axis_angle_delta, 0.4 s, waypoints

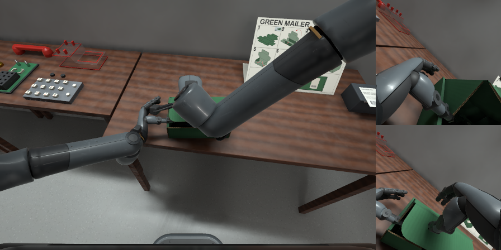R 543 5 197, 31 0 -95, 95 0 31, 57, tips 17 13 124, 27 86 125, 6 86 125, -16 87 121. L 594 93 84, 54 -82 -18, -84 -55 0, 96, tips 17 15 121, 29 -106 124, 6 -107 125, -18 -107 121. Base. Head 0 54. Camera 120 0 640, 58 0 -81, 0 -100 0

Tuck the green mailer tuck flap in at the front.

right position: 1.6 0.0 -3.9; rotation: -0.62 0.79 -0.02 0.4; gripper: 7.2; thumb: 0.0 -1.4 -0.1; index: 0.0 0.0 0.0; middle: 0.0 0.1 0.0; ring: 0.0 0.1 0.0
left position: 0.2 0.1 -0.2; rotation: 0.07 -0.80 0.60 0.3; gripper: 9.6; thumb: -0.2 -0.6 0.2; index: -0.1 0.1 0.0; middle: 0.0 0.0 0.0; ring: 0.0 -0.1 0.0
base: 0.0 0.0 0.0
head: -0.1 0.0
